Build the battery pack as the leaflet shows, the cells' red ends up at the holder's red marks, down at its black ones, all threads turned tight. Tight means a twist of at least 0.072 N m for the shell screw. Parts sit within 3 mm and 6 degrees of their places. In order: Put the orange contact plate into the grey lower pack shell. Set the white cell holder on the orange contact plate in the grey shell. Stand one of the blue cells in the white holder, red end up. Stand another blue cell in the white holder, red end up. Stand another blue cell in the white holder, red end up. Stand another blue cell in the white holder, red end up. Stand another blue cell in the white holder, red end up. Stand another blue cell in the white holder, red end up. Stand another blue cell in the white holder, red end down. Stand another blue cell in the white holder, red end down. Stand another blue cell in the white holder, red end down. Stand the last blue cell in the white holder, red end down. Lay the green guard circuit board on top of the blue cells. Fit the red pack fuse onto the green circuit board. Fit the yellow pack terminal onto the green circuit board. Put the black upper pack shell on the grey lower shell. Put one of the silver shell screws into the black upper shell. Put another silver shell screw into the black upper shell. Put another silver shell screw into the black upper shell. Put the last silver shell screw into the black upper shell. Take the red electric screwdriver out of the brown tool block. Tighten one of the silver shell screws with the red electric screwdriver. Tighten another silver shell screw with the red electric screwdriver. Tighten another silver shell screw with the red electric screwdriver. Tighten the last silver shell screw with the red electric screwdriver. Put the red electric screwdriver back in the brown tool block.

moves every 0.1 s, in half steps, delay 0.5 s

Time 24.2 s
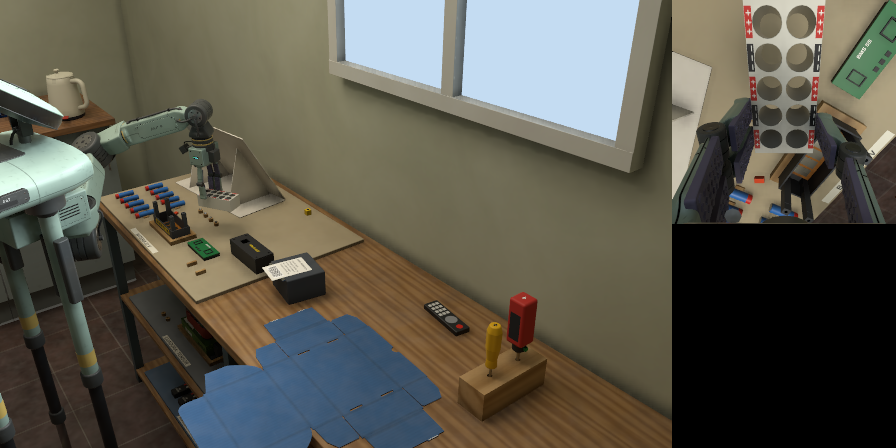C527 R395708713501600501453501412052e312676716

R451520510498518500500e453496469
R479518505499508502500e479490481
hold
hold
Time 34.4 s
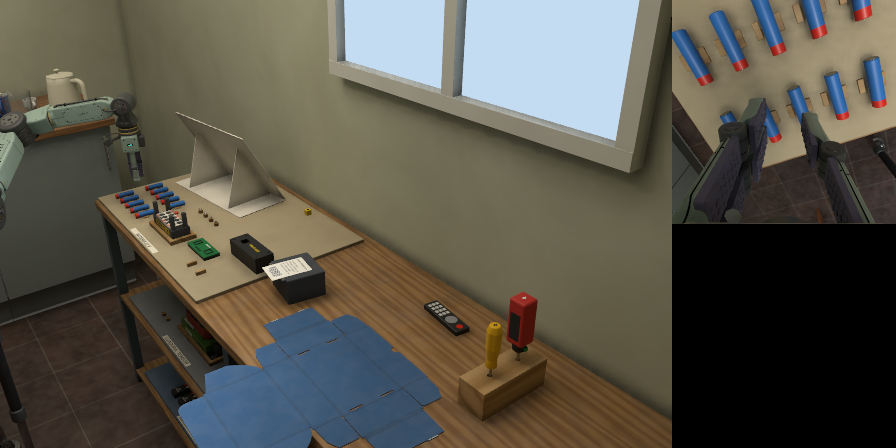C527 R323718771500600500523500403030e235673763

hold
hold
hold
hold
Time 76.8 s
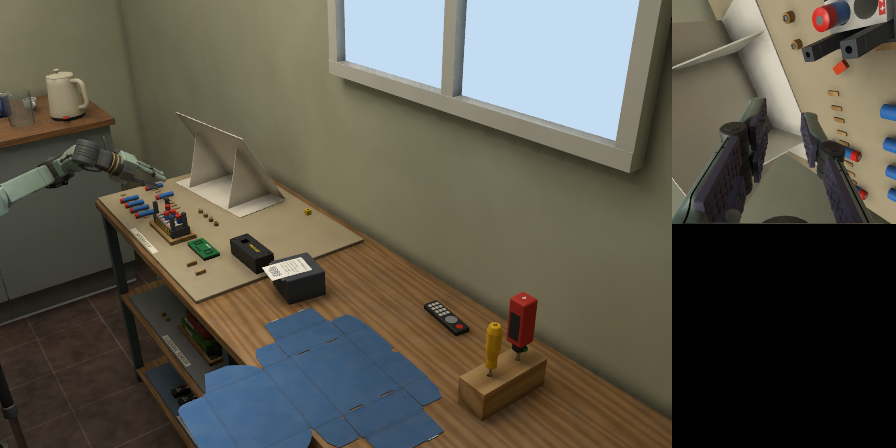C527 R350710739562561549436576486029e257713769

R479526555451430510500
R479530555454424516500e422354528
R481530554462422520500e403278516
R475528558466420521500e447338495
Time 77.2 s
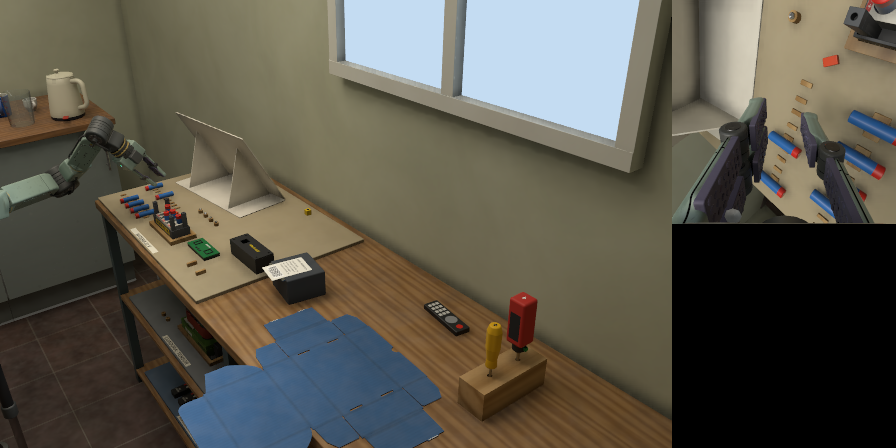C527 R346713751545582535456555429029e260721767

R480536552468426520500e499436486
R487534545474438519500e516476490
R489538532483456515500e511492495
R492534518490472509500e508506500
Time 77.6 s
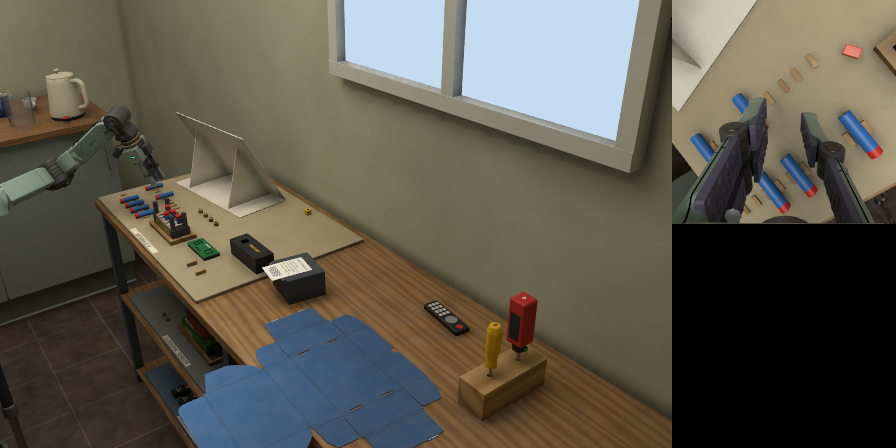C527 R343719762525595519497520402029e252708771

R498526507497488503500e499510502
hold
R500500500
R500498500500500500500
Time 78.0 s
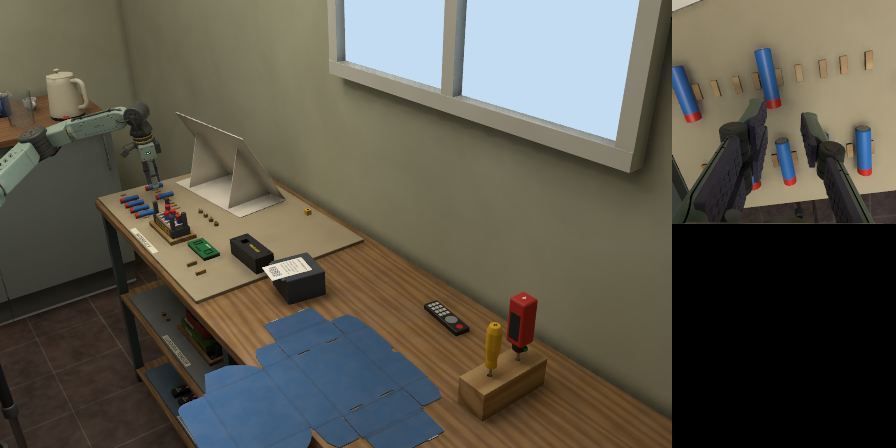C527 R338726773504600504546502411029e248686769

hold
R500504500
R502522501
R505540503
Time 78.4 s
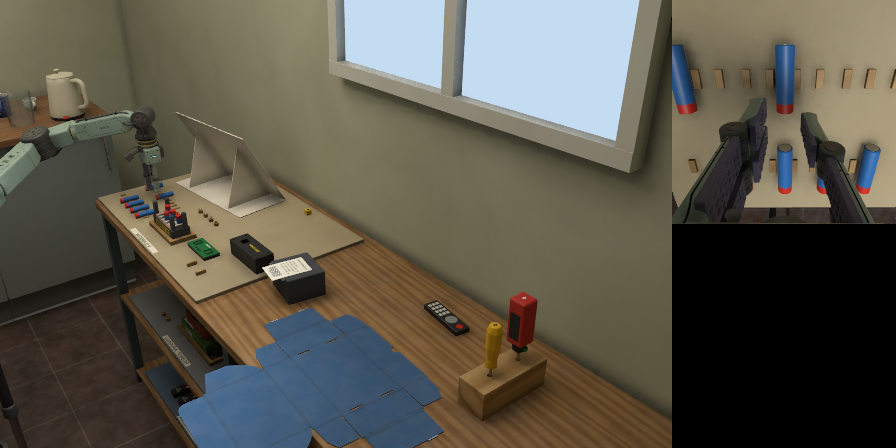C527 R337731775500600500557500418029e248687769

R502544501
R502536500
R500520500
hold
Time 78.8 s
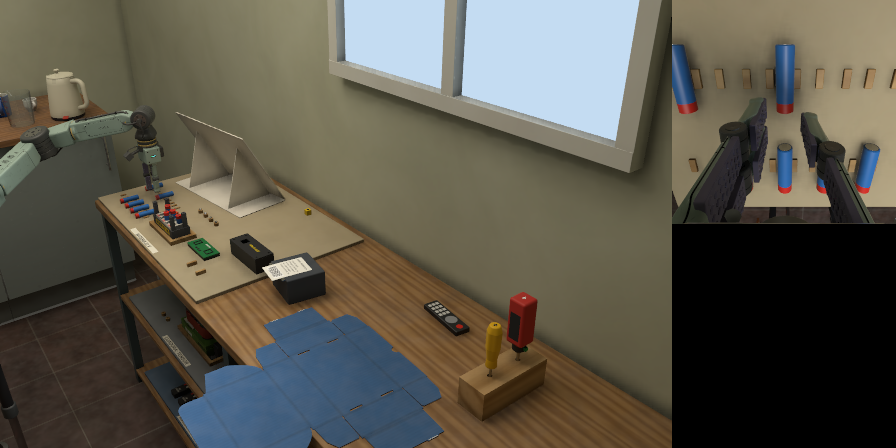C527 R337731775500600500557500418029e248687769

hold
R500502500500500500481
hold
hold
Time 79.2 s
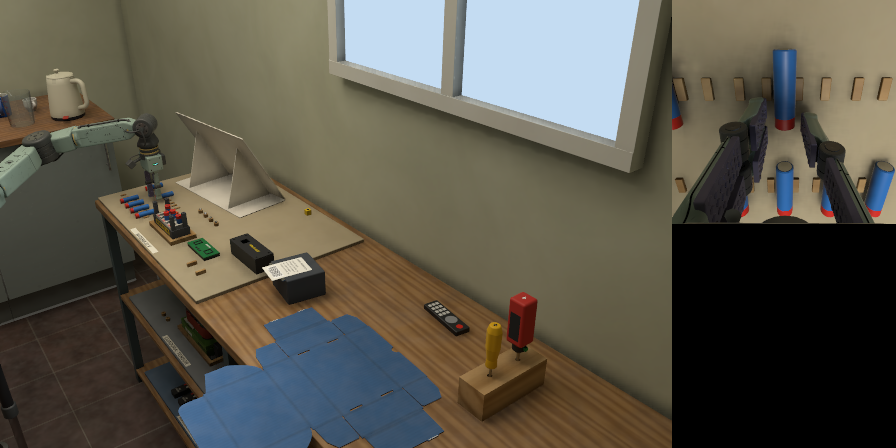C527 R338739775500600500557500418029e248692770

hold
hold
hold
hold
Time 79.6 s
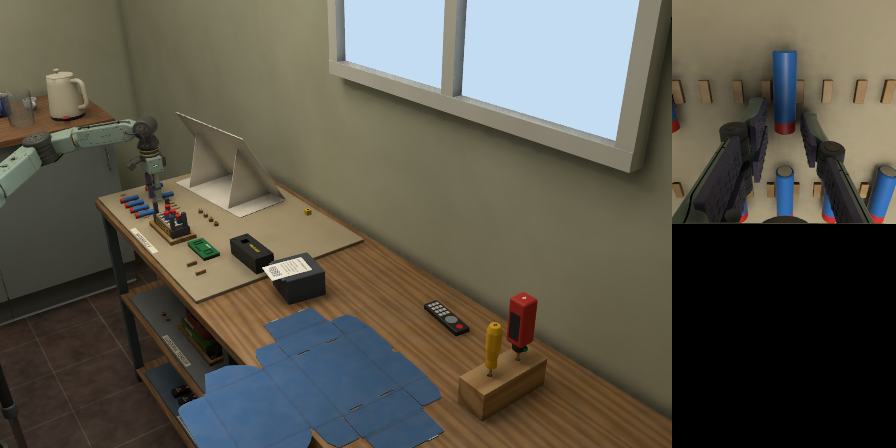C527 R338739775500600501557500418027e248692770

hold
R501474498500504500500e499482496
R500450494503510497500e497470495
R504436483512530491500e484466496
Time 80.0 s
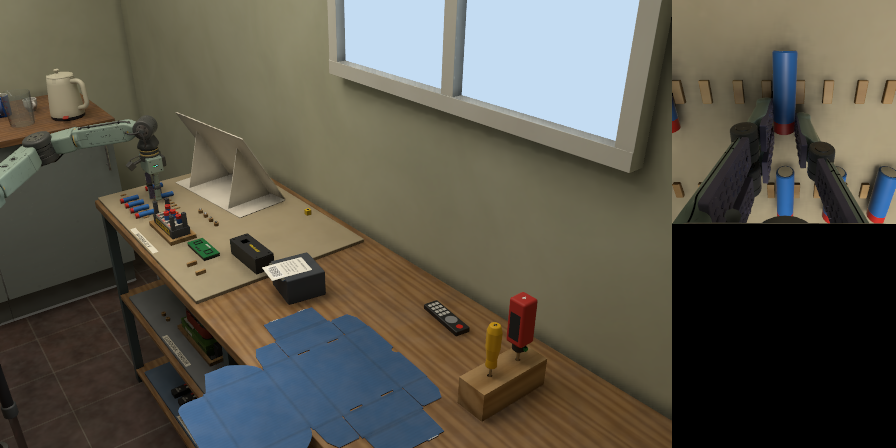C527 R338739775500600501557500418017e248692770

R507440471523552484500e471470499
R512448464528568479500e464478503
R514454457531576478500e458486504
R514458457534576479500e458492504
R513458455538576480500e460494504
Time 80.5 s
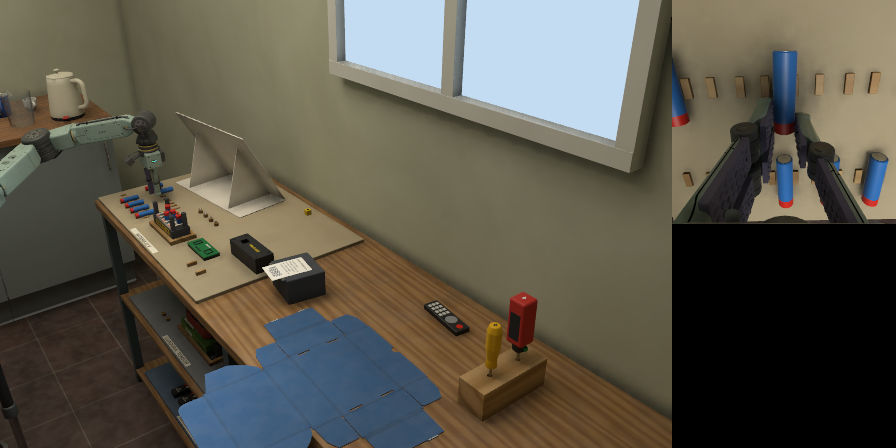C527 R338733774502600502552501415017e248689770

R512460456544574485500e468492502
R512462458549568490500e475482498
R512464458557564496500e483470492
R513464453564562498500e491462488
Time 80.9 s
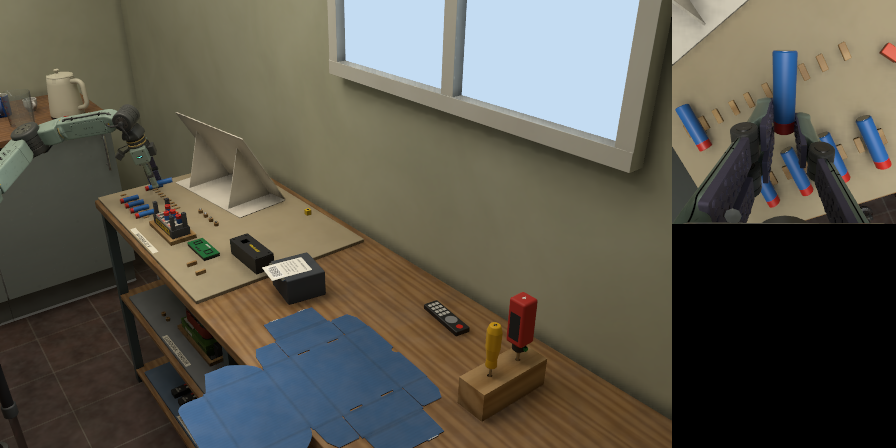C527 R340722766521596518507517402017e241684770

R513470453566558500500e499474490
R513474453566554502500e510494498
R514478451569554503500e516500498
R514480449571552505500e518504499
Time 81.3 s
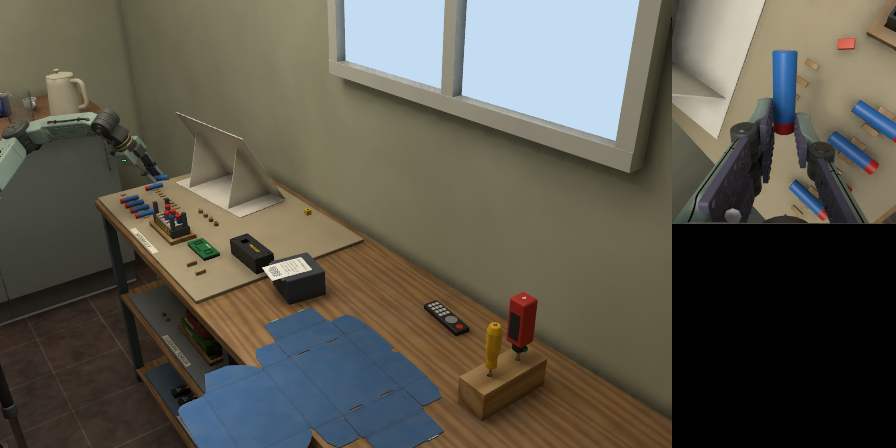C527 R343714758543585532462548421017e234682770

R514486449572548507500e525514502
R513492447576546506500e530510497
R514496449576538508500e538504495
R513498445579532509500e553504491
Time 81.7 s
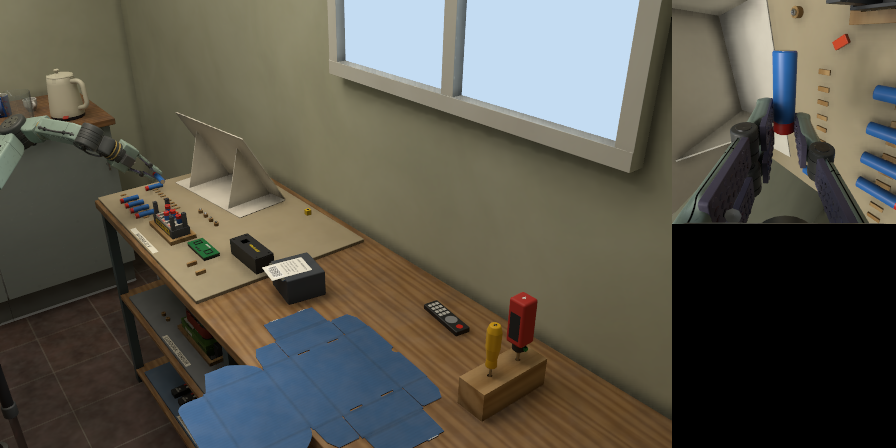C527 R346708748558566547438574473017e234677768

R515500445582524512500e571492480
R513502447581516511500e579486472
R512504450577512510500e578496472
R510510456566510508500e566508477
